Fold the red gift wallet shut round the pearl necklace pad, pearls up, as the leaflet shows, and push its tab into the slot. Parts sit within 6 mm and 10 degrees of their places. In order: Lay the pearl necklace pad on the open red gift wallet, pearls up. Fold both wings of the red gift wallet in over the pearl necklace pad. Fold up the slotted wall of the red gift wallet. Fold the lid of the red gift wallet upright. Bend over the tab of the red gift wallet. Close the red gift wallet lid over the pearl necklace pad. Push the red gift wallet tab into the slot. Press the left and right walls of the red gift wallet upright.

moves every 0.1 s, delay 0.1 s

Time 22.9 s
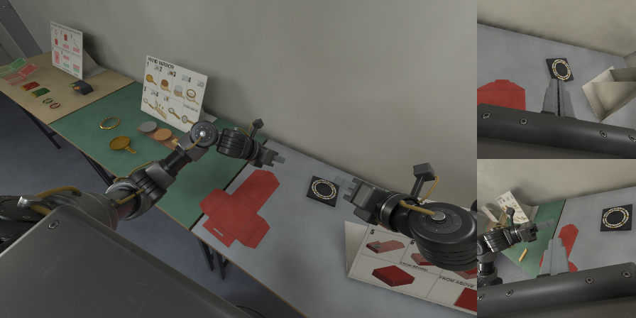C548 R561610324475553581588547496000e640582248 L544640369577560521550463422000e442623330

R511557476491505495500 L553529489501500514500
R510557475491505495500 L553530491503499514500
R510556473491505494500 L553529496505499515500
R509555471491504494500 L552529500507498515500
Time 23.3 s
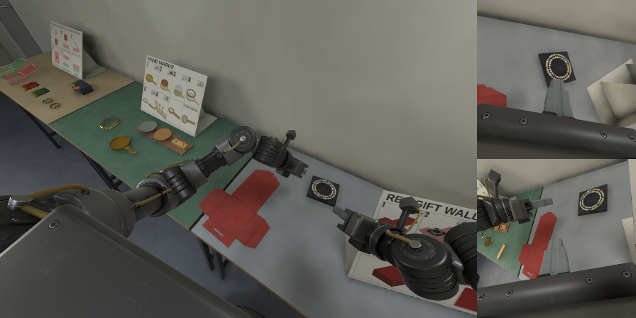C548 R565631315484563576590540485000e639595240 L564651366566572522555474421000e464619331

R508552470491504494500 L549529505509498515500
R508551469491503494500 L542531509509497513500
R507546471492503494500 L532530511509498510500
R506538475493502495500 L521528510507498507500
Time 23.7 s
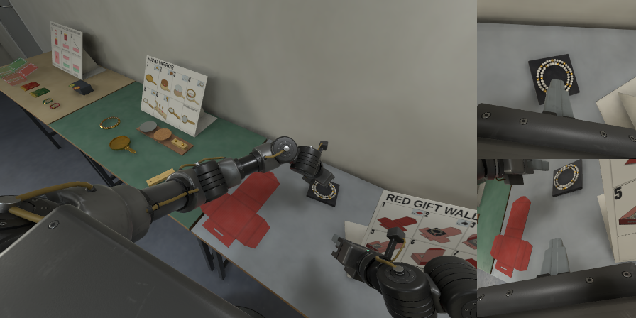C548 R568651304493573569592530477000e635607227 L582662368551580531560493421000e485610329

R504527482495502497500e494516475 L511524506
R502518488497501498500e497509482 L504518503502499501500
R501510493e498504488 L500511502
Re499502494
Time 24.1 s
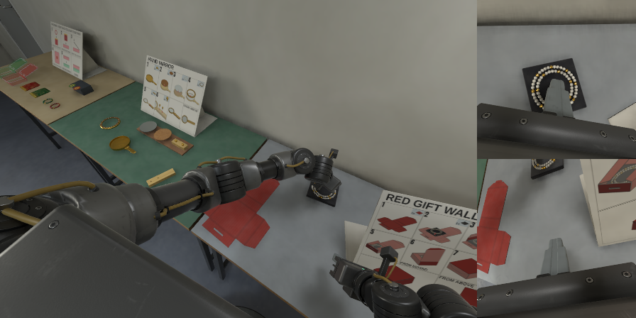C548 R570661297498577564593525473000e634612219 L587671370546581536561500421000e491609327

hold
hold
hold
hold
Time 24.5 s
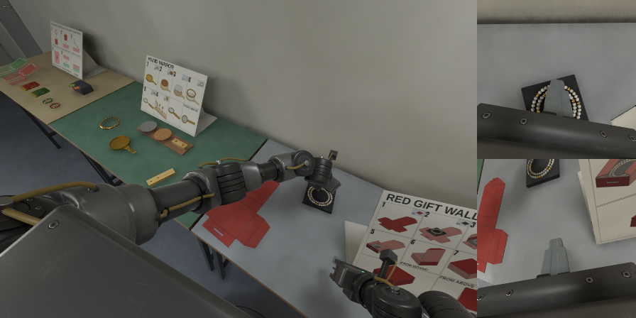C548 R570661297498577564593525473000e634612219 L587671370546581536562500421000e491609327

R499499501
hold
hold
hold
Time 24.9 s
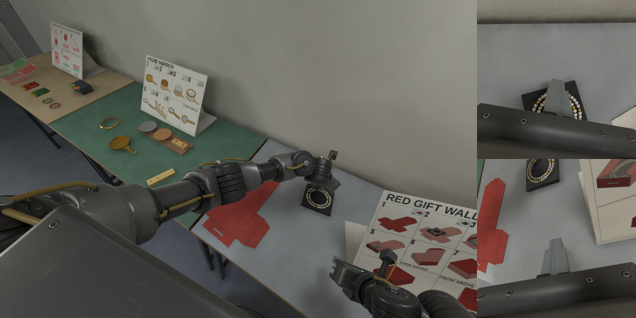C548 R570661297498577564593525473000e634612219 L587671370546581536562500421000e491609327

L495504492
L491507485
L485513476e478523493
L484514475
L487516480
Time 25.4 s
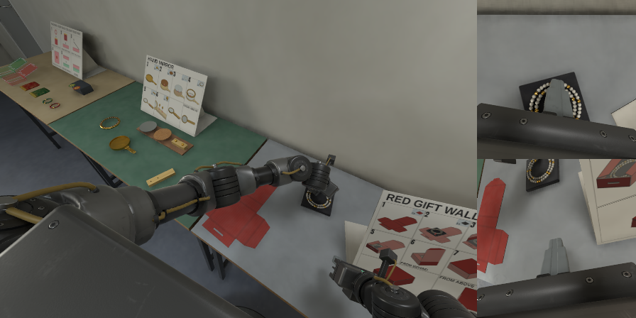C548 R570661297497577564593525474000e634612219 L583674364546581536561500421000e484616325

L494512489
R500500500 L498510496
L499506498
L497504496500501500500
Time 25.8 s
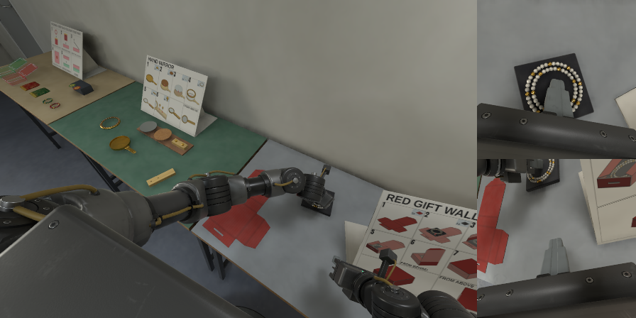C548 R570661297498577564593525473000e634612219 L580678360547581537562500421000e482618324

L493504491500503500500
L487504482499505501500
L482504475499507501500
L479504469499508501500
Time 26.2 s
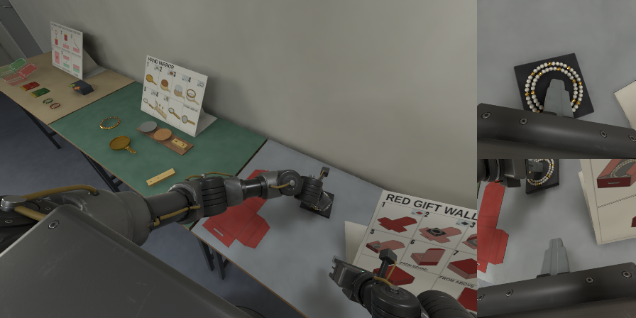C548 R570661297497577564593525473000e634612219 L578678356548580535558500419000e476621324

L477504466500509501500
L476504465499510501500e470515494
L476504465499510501500e471514493
L476504465499510501500e472513493
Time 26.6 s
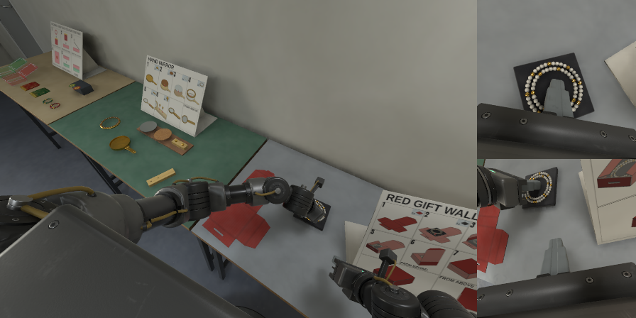C548 R570661297497577564593525474000e634612219 L570678343552580529548500413000e464626323

L476504464500510501500
L475504464499510501500
L475504465499509501500
L476504464499509501500
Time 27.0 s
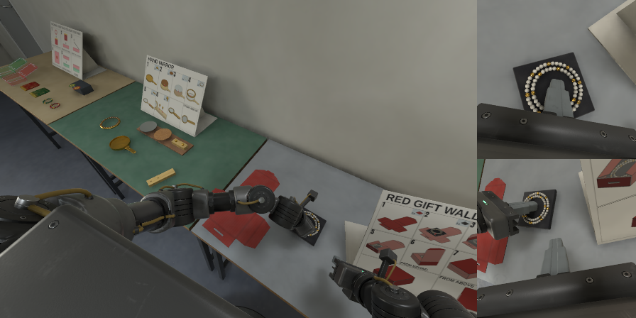C548 R570661297497577564593525473000e634612219 L561678330555580522537500407000e454630321

L476504465500510501500
L477504466500510501500
L479504469499509502500e481506493
L483504475499506502500
